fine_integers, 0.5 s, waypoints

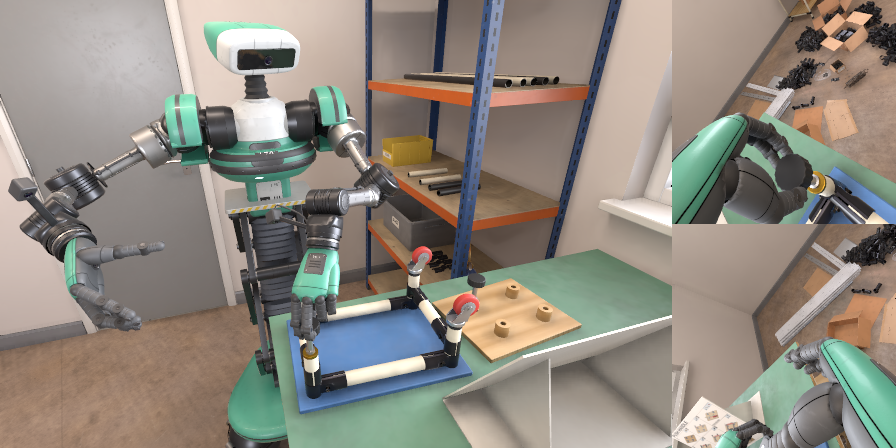R 594 -239 1193, 26 96 -13, 84 -29 -46, 96, tips 15 -12 123, 21 106 124, 4 106 125, -13 107 122, -28 104 102. L 603 4 1049, 0 0 -100, -87 49 0, 32, tips 20 -24 124, 23 -73 125, 5 -69 124, -10 -42 56, -22 -42 51. Base. Camera 1095 -72 1477, -87 23 -42, 28 96 -4
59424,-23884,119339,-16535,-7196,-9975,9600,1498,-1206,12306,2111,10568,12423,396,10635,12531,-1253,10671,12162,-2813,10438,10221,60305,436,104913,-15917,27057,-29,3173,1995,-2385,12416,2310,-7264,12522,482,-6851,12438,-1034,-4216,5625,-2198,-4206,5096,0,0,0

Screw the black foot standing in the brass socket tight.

59373,-23929,119373,-16530,-7199,-9982,9600,1492,-1200,12307,2112,10562,12425,393,10631,12533,-1256,10666,12164,-2814,10435,10224,60250,392,104878,-16289,26819,-46,3290,1938,-2284,12414,2281,-7366,12528,483,-6962,12446,-1057,-4236,5614,-2146,-4165,5119,-7,6,1
